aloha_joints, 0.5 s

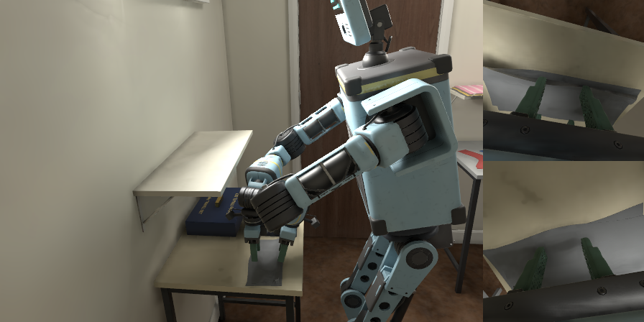R joints 70 -5 -93 63 -119 76 74, 407 86 32, 0 1 -100, -1 -100 -1, 50. L joints 77 24 -116 113 -141 73 -74, 319 83 32, 25 1 -97, 0 100 1, 49. Torso joints 500. Base. Camera 230 1091 751, 18 -92 -35, -98 -17 -8
[1.348, 0.413, -2.023, 1.972, -2.470, 1.279, -1.285, 0.45, 1.219, -0.095, -1.630, 1.101, -2.070, 1.322, 1.286, 0.46, 0.500, 0.000, 0.000, 0.000]

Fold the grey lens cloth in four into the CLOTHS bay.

[1.325, 0.403, -2.033, 1.919, -2.487, 1.244, -1.296, 0.45, 1.194, -0.123, -1.640, 1.024, -2.077, 1.283, 1.251, 0.46, 0.500, 0.000, 0.000, 0.000]
